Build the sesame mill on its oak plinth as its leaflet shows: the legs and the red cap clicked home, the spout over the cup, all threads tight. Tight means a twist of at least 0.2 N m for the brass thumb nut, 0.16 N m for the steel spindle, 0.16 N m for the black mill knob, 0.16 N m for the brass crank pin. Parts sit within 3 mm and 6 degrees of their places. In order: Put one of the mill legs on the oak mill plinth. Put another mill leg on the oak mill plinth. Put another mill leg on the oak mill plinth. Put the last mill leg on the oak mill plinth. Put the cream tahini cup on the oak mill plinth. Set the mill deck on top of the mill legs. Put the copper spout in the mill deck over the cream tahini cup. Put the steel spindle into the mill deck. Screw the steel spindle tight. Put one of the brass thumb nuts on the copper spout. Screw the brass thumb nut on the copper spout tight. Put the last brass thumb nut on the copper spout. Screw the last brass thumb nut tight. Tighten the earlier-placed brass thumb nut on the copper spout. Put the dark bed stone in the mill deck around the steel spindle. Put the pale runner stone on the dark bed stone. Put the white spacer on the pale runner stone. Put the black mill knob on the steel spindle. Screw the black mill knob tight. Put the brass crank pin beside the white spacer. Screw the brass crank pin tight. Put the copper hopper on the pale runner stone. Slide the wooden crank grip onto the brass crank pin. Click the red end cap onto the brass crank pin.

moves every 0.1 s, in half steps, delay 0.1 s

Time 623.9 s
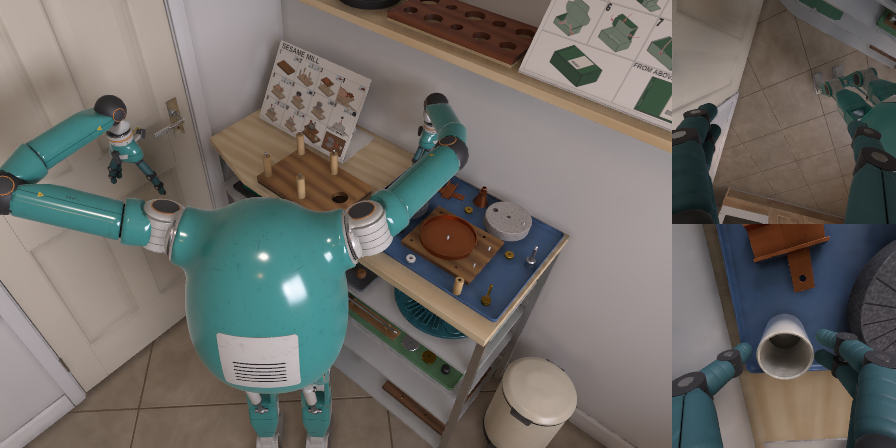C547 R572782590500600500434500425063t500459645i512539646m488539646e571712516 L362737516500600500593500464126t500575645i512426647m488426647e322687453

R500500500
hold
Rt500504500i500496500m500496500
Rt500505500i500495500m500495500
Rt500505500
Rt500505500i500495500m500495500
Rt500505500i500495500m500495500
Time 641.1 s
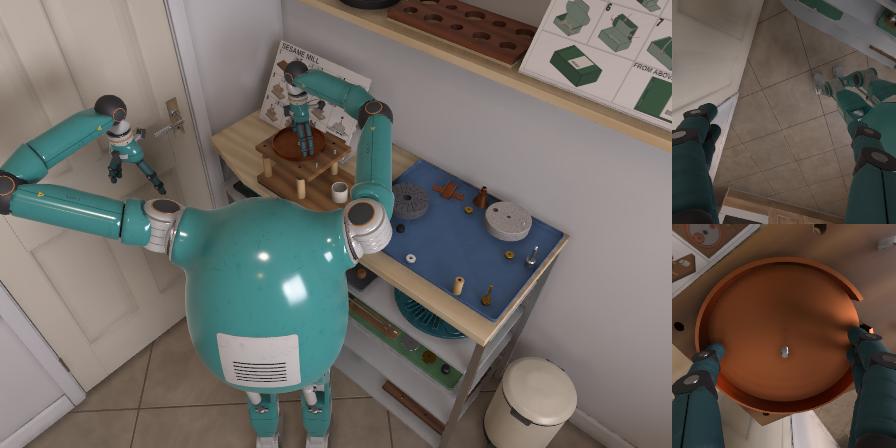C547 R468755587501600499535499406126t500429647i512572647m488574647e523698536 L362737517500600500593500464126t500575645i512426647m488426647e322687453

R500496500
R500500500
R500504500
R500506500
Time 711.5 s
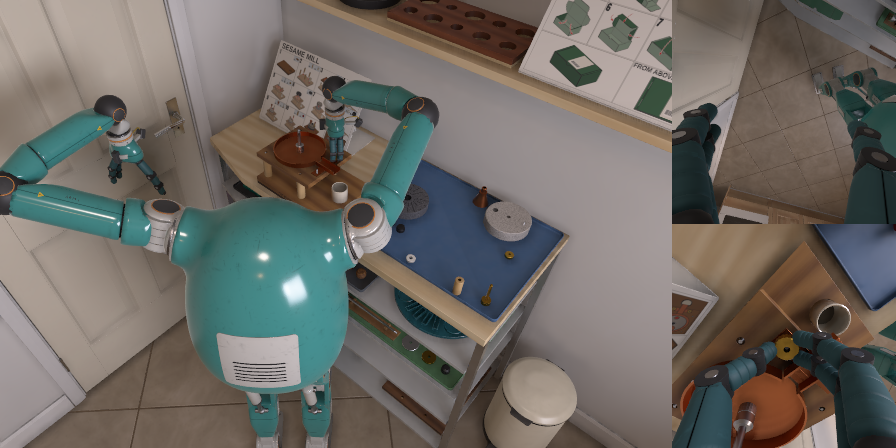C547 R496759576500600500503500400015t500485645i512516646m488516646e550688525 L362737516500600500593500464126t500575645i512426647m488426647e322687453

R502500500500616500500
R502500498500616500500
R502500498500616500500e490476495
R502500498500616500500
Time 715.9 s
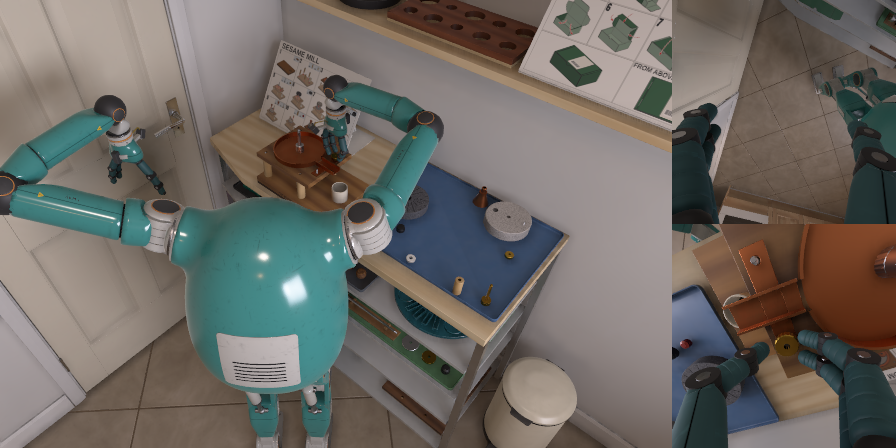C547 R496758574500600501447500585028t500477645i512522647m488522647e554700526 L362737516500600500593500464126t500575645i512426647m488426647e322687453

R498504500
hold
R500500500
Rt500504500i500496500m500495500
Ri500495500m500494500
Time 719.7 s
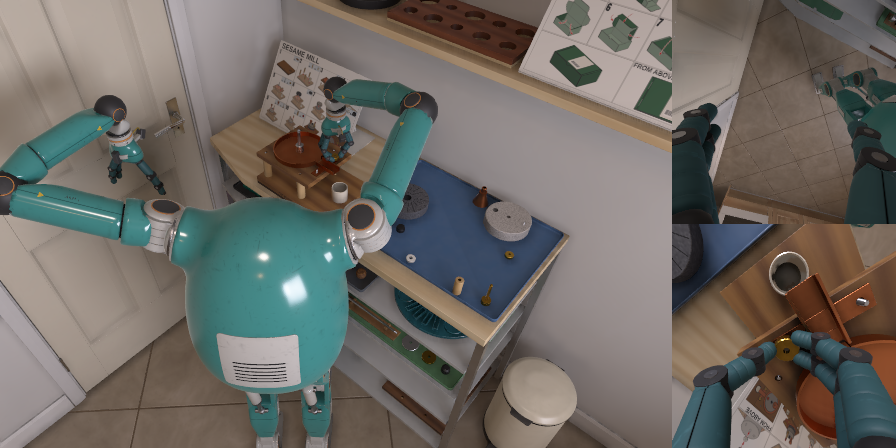C547 R497760575500600500402500479014t500484645i512515646m488516647e548683523 L362737516500600500593500464126t500575645i512426647m488426647e322687453

R500500500500570498500
Rt500524487i500482492m500478490
R500500502500504500500t500519492i500486495m500482493
hold
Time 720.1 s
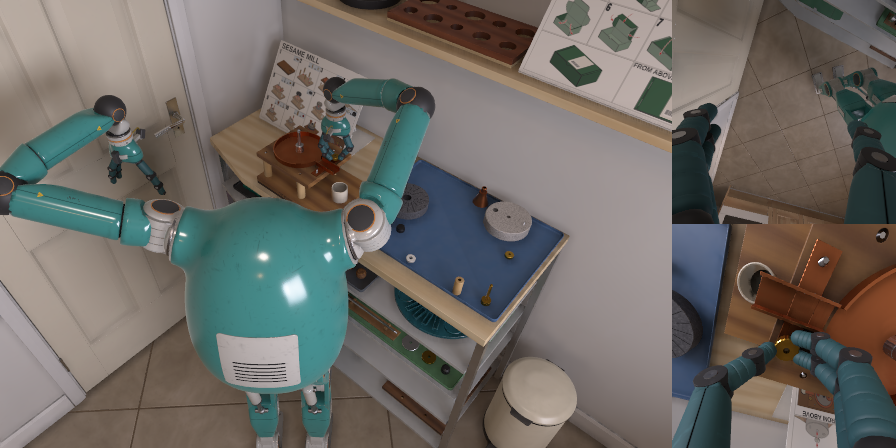C547 R497760575500600500405500531014t500484645i512515646m488516647e546680523 L362737516500600500593500464126t500575645i512426647m488426647e322687453

Rt500516494i500489496m500486495
R500500500500494500500t500506498i500496499m500495499
R500500500500488500500t500500499i500501500m500501500
R500496502500476500500t500499499i500502500m500502500
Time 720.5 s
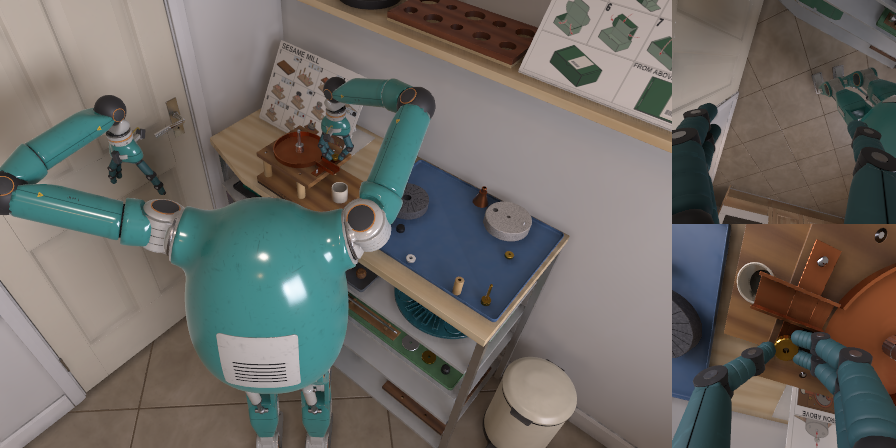C547 R497760575500600500405500530016t500483645i512516646m488516647e546680523 L362737516500600500593500464126t500575645i512426647m488426647e322687453

R500492502500462500500t500498499i500503499m500503499
R500488502500432500500t500497500i500503500m500504500
R500488502500406500500t500497500i500503500
R500494502500394500500i500503500m500503500
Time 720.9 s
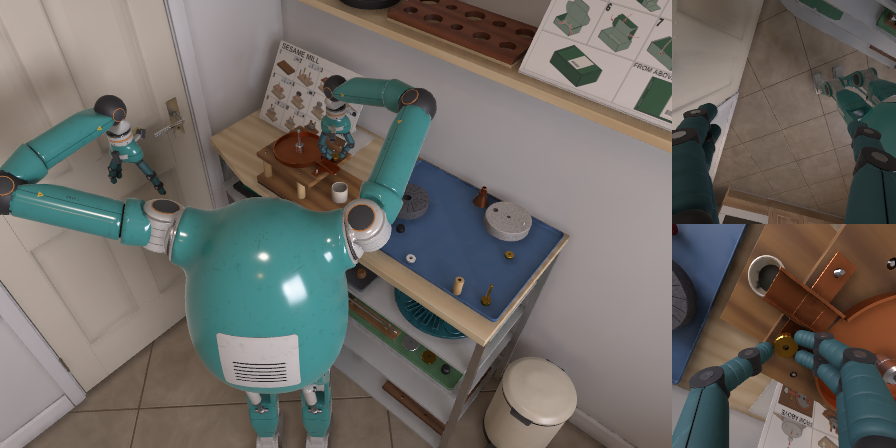C547 R497758575500600500400500500022t500480645i512519646m488519647e547681523 L362737516500600500593500464126t500575645i512426647m488426647e322687453

R500498502500392500500t500498500
R498500502500392500500i500502500
R498500502502392500500e504512504
R498500502500392500500t500499500
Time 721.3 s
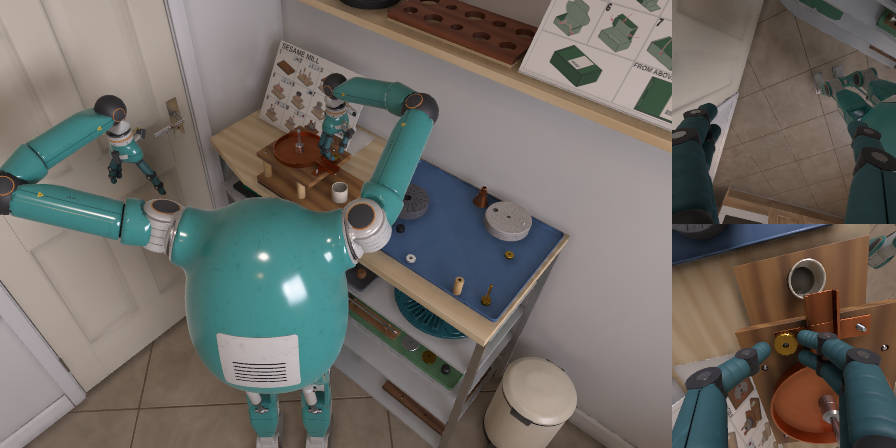C547 R496757575500600500430500429027t500478645i512522646m488522647e549685524 L362737516500600500593500464126t500575645i512426647m488426647e322687453

R496498500500392500500
R496500500500392500500t500499501
R498500500500390500500
R498502500500390500500e504510504
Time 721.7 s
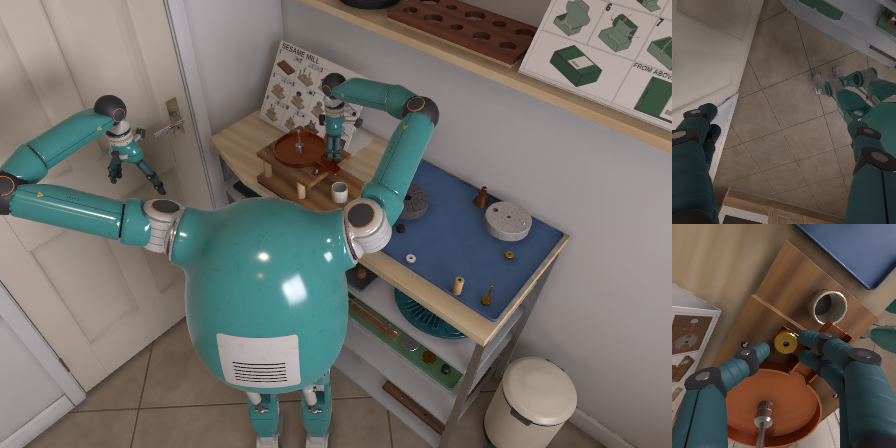C547 R496757576500600500502500400028t500477645i512522646m488522647e550688525 L362737516500600500593500464126t500575645i512426647m488426647e322687453

R498500498500392500500
R498500498500392500500
R498498498502392500500
R500502496500392500500
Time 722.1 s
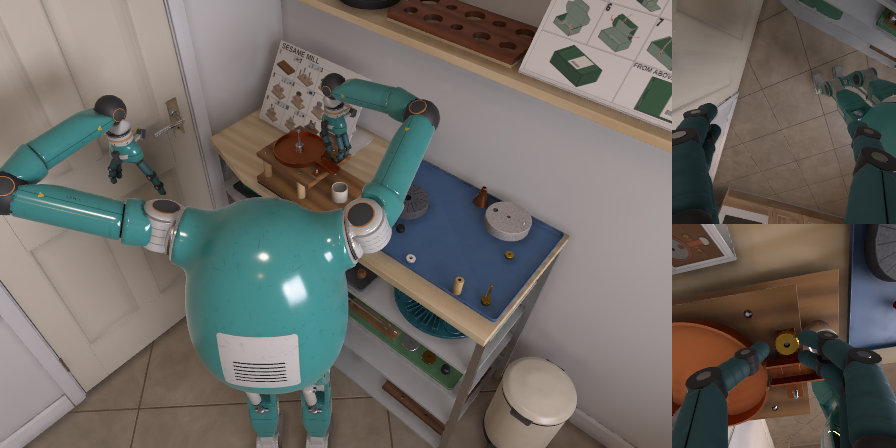C547 R495757576500600500574500432029t500476646i512522646m488522647e551691526 L362737516500600500593500464126t500575645i512426647m488426647e322687453

R500504498500398500500
R500510498500436500500
R500516498500476500500e500504500
R500512500
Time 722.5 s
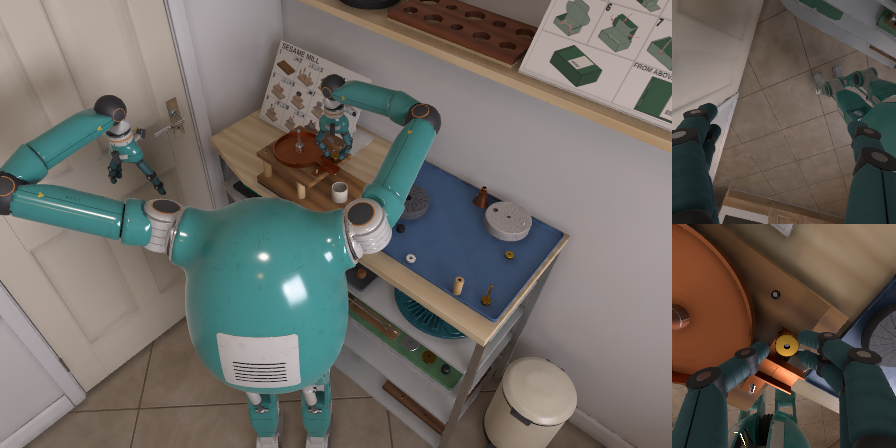C547 R495758575500600500600500493029t500476646i512522646m488522647e552694526 L362737516500600500593500464126t500575645i512426647m488426647e322687453

hold
hold
hold
Rt500505500i500496500m500496500
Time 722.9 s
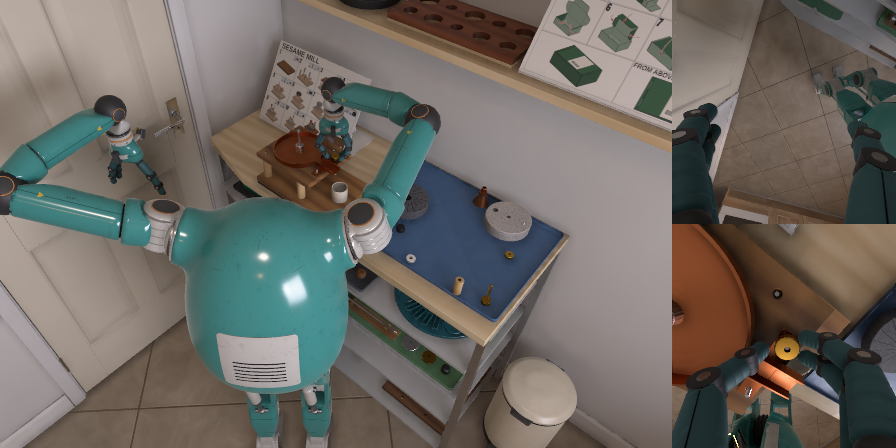C547 R495760575500600500600500495029t500476646i512522646m488522647e552694526 L362737516500600500593500464126t500575645i512426647m488426647e322687453

Rt500506500m500495500
Rt500506500i500495500m500495500
Rt500506500i500495500m500495500
Rt500506500i500499500m500500499
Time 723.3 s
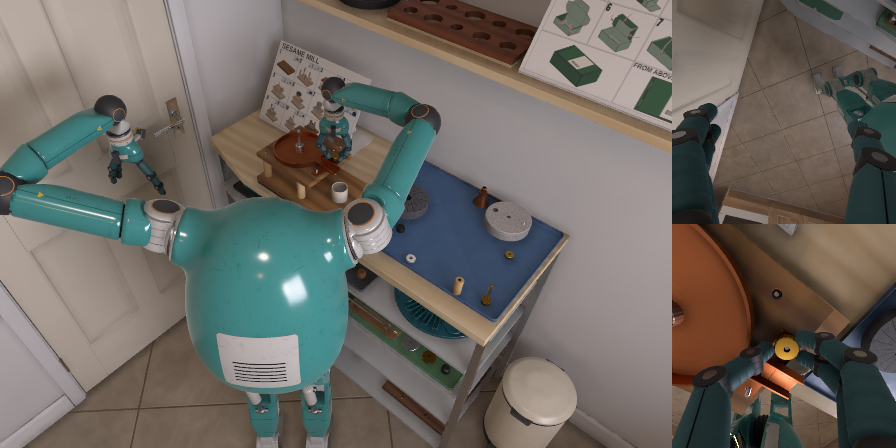C547 R495760575500600500600500494020t500482646i512519647m488519647e552694526 L362737516500600500593500464126t500575645i512426647m488426647e322687453

Rt500506498i500496499m500495499
Rt500516492i500488495m500487495
Rt500525486i500479491m500478491
R500502500500508500500t500527484i500477490m500476490
R502500502500546500500t500527485i500477490
R502500504500586500500
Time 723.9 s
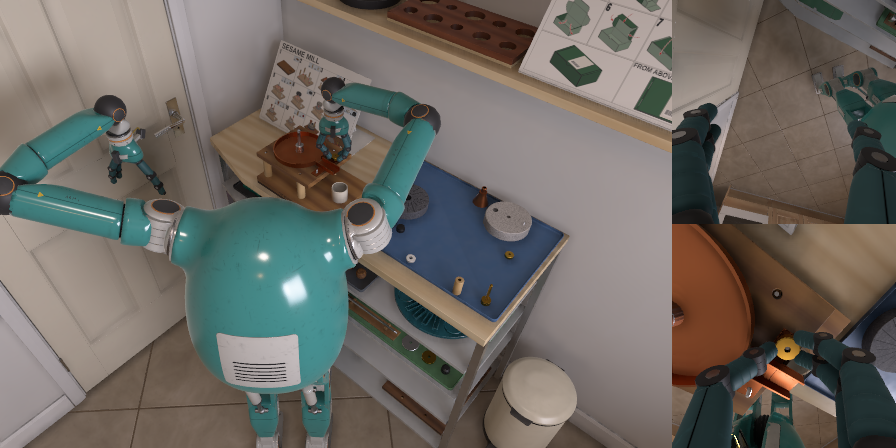C547 R495760575500600500600500492015t500485645i512518646m488517646e552694526 L362737516500600500593500464126t500575645i512426647m488426647e322687453

R502500504500606500500
R502500504500610500500e496482496
R504500502500610500500
R504500502500612500500
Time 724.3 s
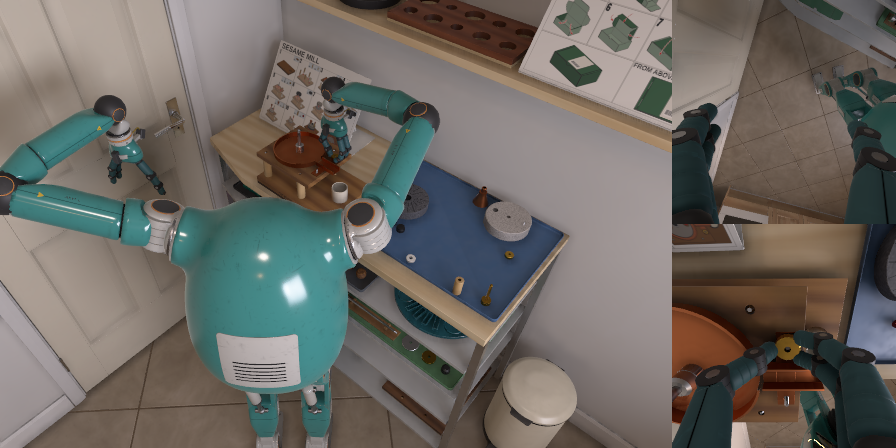C547 R495760575500600500571500430014t500485645i512518646m488516646e551692526 L362737516500600500593500464126t500575645i512426647m488426647e322687453

R504500502500612500500
R504500500500610500500
R504500500500610500500e496480494
R504500498500612500500
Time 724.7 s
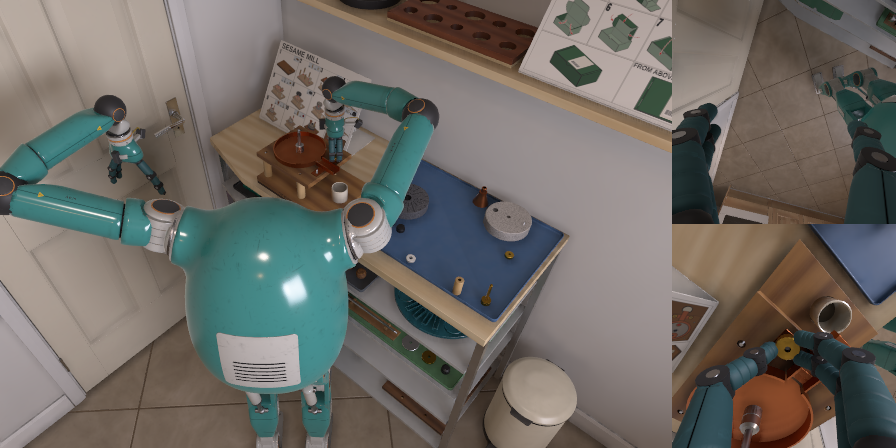C547 R496760576500600500497500400014t500485645i512517646m488516646e550689525 L362737516500600500593500464126t500575645i512426647m488426647e322687453

R502500498500612500500
R502500498500612500500t500524487i500479491m500480492
R502500496500610500500m500481492
R502498496500610500500t500525487i500478491m500480492
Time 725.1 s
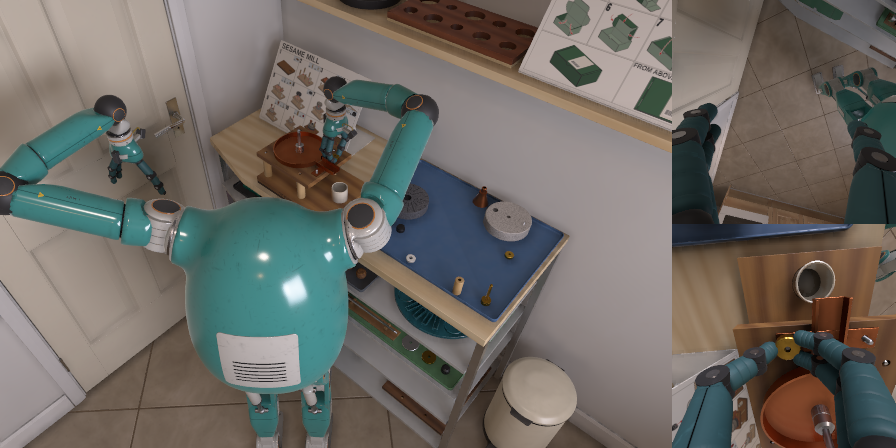C547 R497760576500600500425500434014t500485645i512518646m488516646e549686524 L362737516500600500593500464126t500575645i512426647m488426647e322687453

R500500496500610498500m500479491e488476493
R500500498500604498500t500527485i500478490m500478490
R498500498500566500500
R498500500500526500500
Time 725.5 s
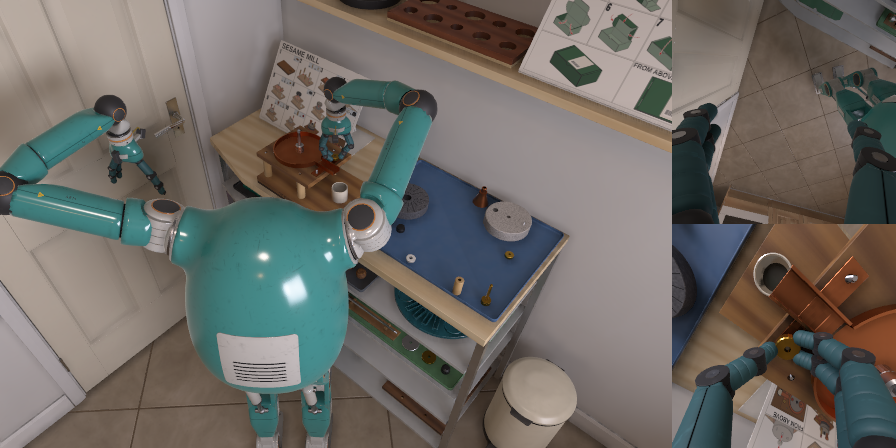C547 R497760575500600500400500507014t500485645i512517646m488516646e547682523 L362737516500600500593500464126t500575645i512426647m488426647e322687453

hold
hold
R498498500t500521490i500482493m500484494
R498496500t500507497i500494498m500494498
R500494500t500499500i500501500m500501500
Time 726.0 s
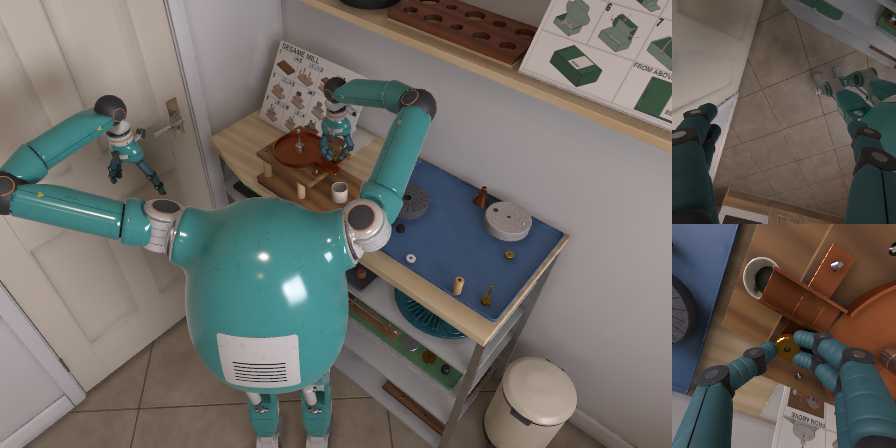C547 R497760575500600500402500519015t500485645i512517646m488516646e547681523 L362737516500600500593500464126t500575645i512426647m488426647e322687453

R500490500t500498500i500502500m500502500
R500482500t500498500i500503500m500503500
R502472498500498500500t500497500i500504500m500504500
R515462491500490500500t500493500i500505500m500505500
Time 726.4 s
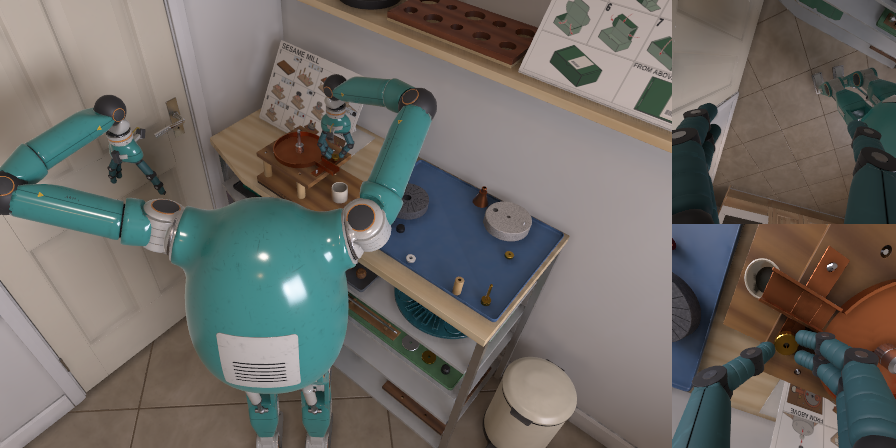C547 R497757575500600500402500518020t500482645i512520646m488519646e547680523 L362737516500600500593500464126t500575645i512426647m488426647e322687453

R535456480500480500500i500503500
R564470464500464500500m500503500
R585490450500452500500
R599510444500444500500t500499500
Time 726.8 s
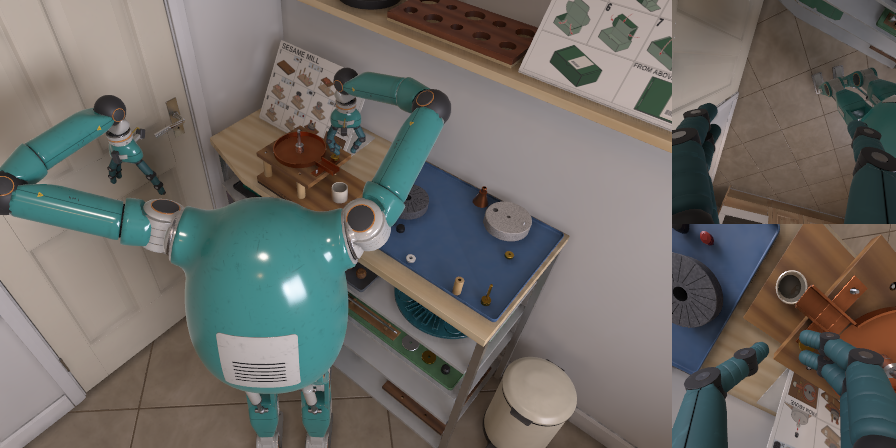C547 R506750569500600500400500498031t500476645i512524646m488523646e554678517 L362737516500600500593500464126t500575645i512426647m488426647e322687453

R602522441500440500500
R602528441500440500500e581524425
R602528441498440498500e571522421
R602528439498440498500e565526418
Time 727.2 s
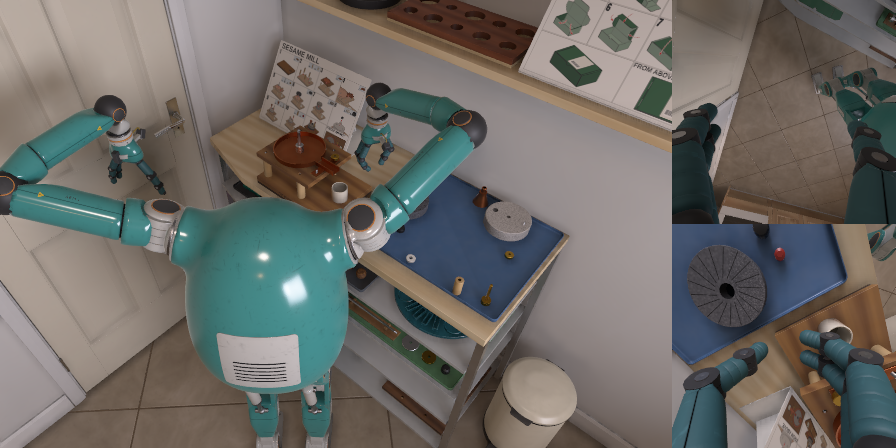C547 R528755557499600501410500456031t500475645i512524646m488524646e573682501 L362737516500600500593500464126t500575645i512426647m488426647e322687453

R602528439500438500500e560530410
R602530439500438500500
R602526441500440498500
R600528441498440498500
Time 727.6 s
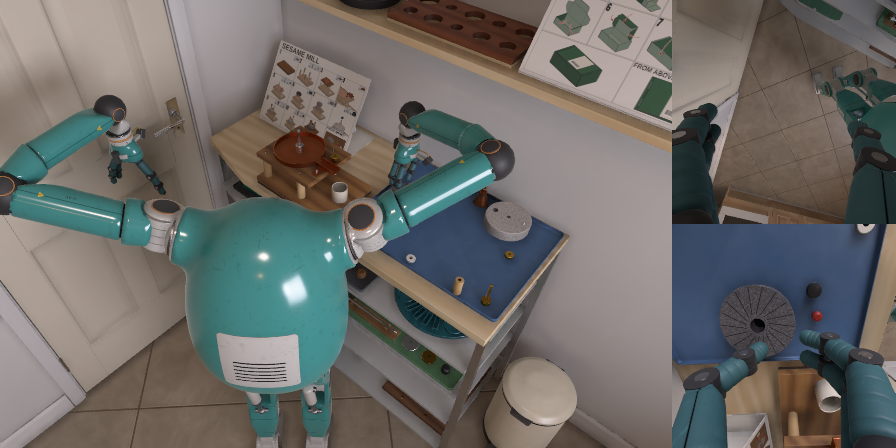C547 R550761544499600501438500421031t500475645i512524646m488524646e586688482 L362737516500600500593500464126t500575645i512426647m488426647e322687453

R600528441500438498500
R602528439500438500500
R602528439500438500500
R602528439500440498500
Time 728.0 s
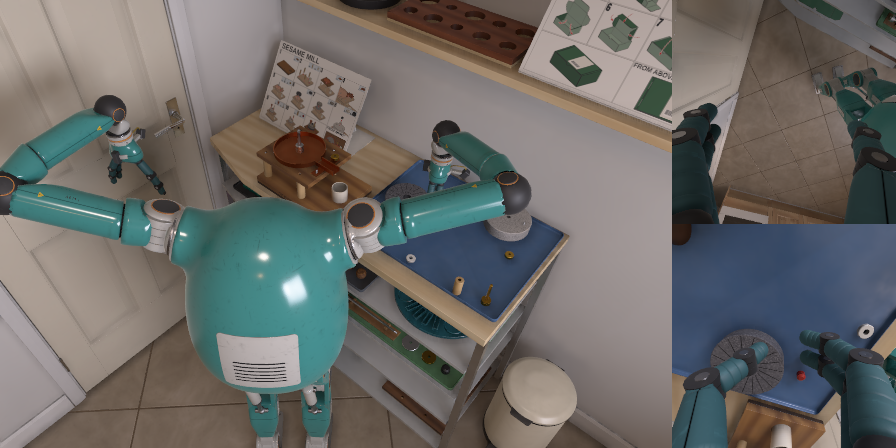C547 R572767531499600500479500402031t500475645i512524646m488524646e592695462 L362737516500600500593500464126t500575645i512426647m488426647e322687453

R602528441500440498500e501524428
R602528441500438498500e498524434
R602528441500438500500e494518442
R602530439498438500500e493514450
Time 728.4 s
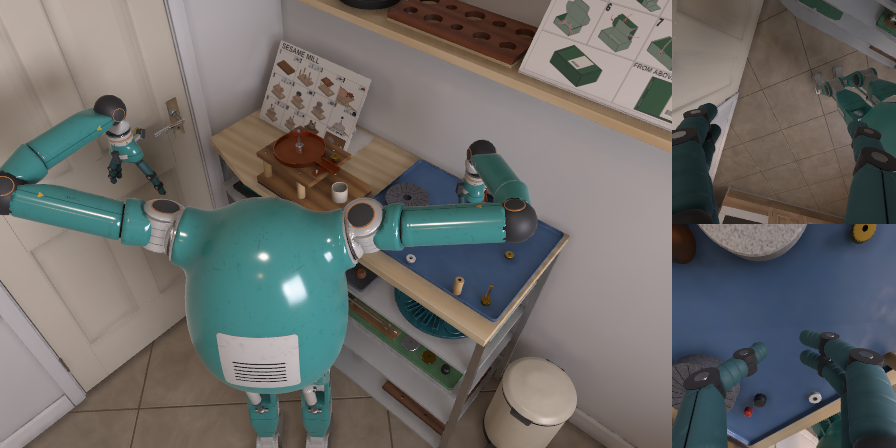C547 R594773518500600500523501403031t500475645i512524646m488524646e593700445 L362737516500600500593500464126t500575645i512426647m488426647e322687453

R600528441500438498500e493514460
R597526444502440498500e496512470
R591524446500446498500e497508478
R570518459500458498500
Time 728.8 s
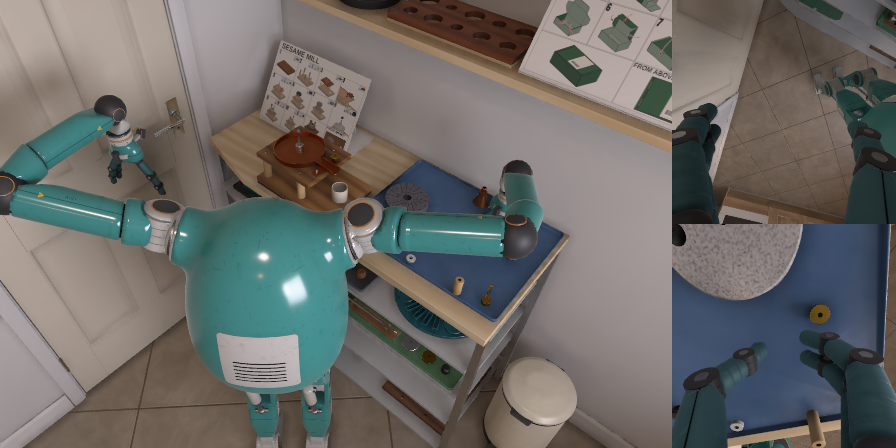C547 R615779505499600501562501422031t500475645i512524646m488524646e591703437 L362737516500600500593500464126t500575645i512426647m488426647e322687453

R544512473500472498500
R519506489
R506502496500496500500
hold
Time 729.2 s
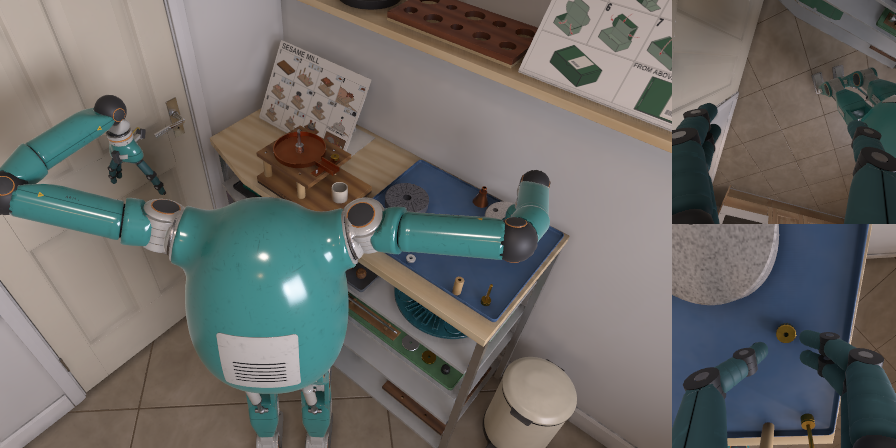C547 R623781501500600501575501434031t500475645i512524646m488524646e591703435 L362737516500600500593500464126t500575645i512426647m488426647e322687453

hold
R500508502
R500520502
R500534500
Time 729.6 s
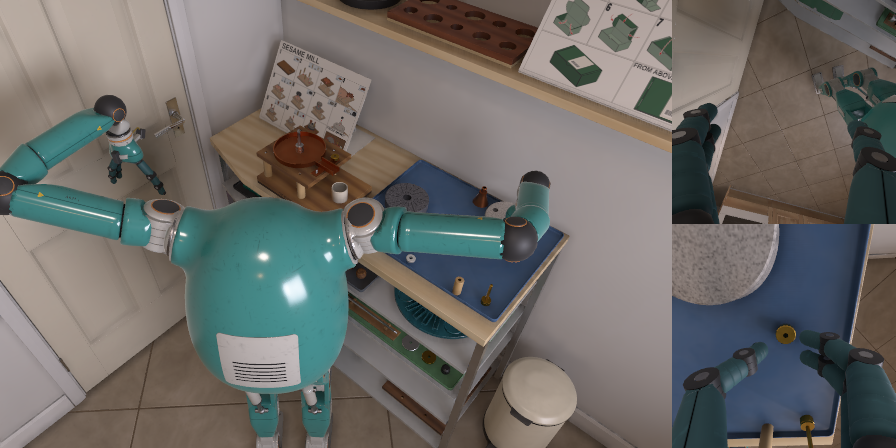C547 R624782501500600501575501434031t500475645i512524646m488524646e591703435 L362737516500600500593500464126t500575645i512426647m488426647e322687453

R500542500
R500536500
R500524500
R500512500e501492510
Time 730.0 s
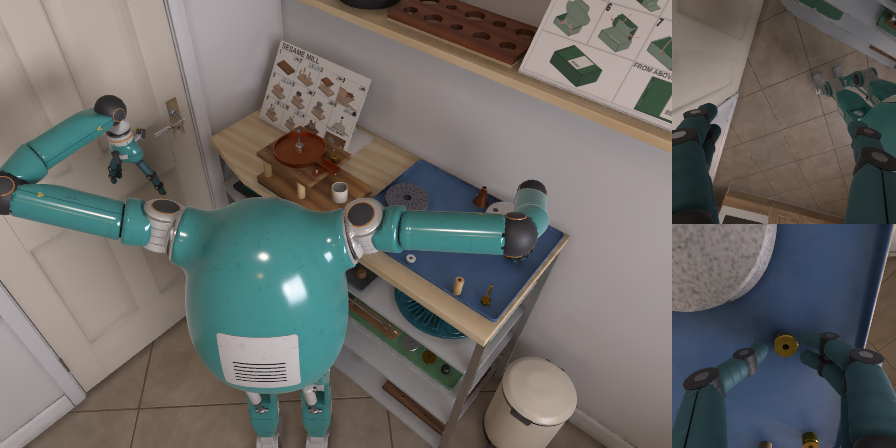C547 R624790500500600500575500434031t500475645i512524646m488524646e592703438 L362737516500600500593500464126t500575645i512426647m488426647e322687453

hold
hold
hold
Rt500504500i500497500m500496500
Rt500505500i500496500m500495500
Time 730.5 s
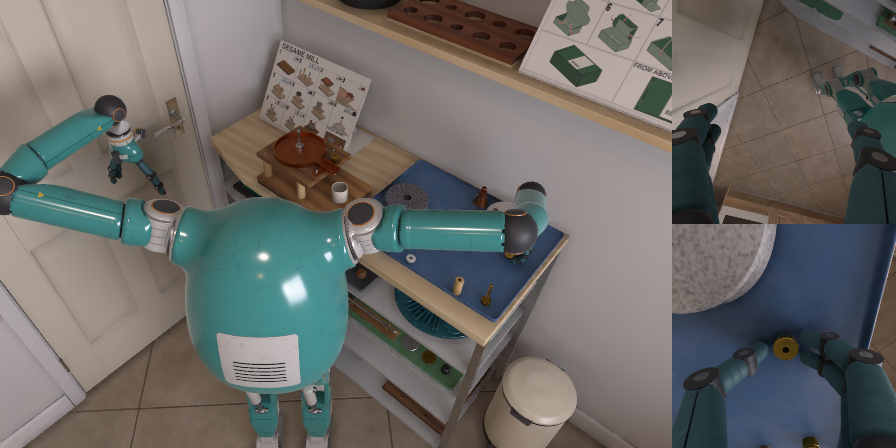C547 R624791500500600500575501434031t500475645i512524646m488524646e592702439 L362737516500600500593500464126t500575645i512426647m488426647e322687453

hold
Rt500505500i500496500m500495500
Rt500505500i500496500m500495500
Rt500505500i500496500
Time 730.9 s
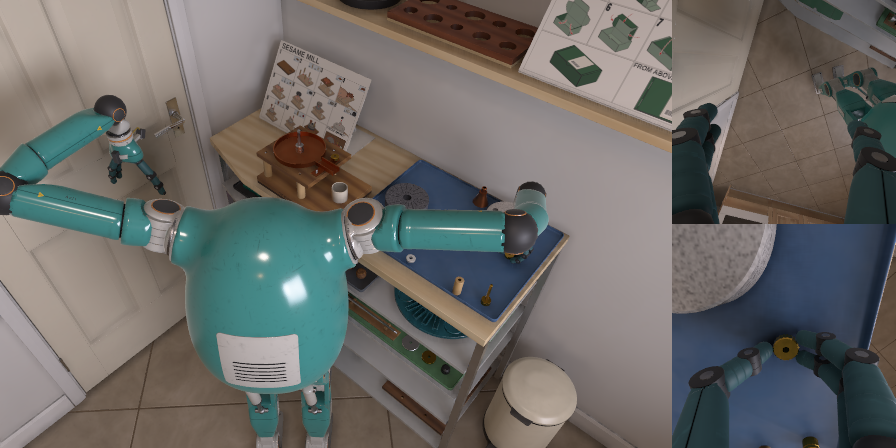C547 R624791500500600500575501434022t500480645i512520646m488519646e592702439 L362737516500600500593500464126t500575645i512426647m488426647e322687453

Rt500499500i500496500m500501500
Rt500504498i500498499m500497499
Rt500509496i500494498m500493497
Rt500514495i500492497m500490497
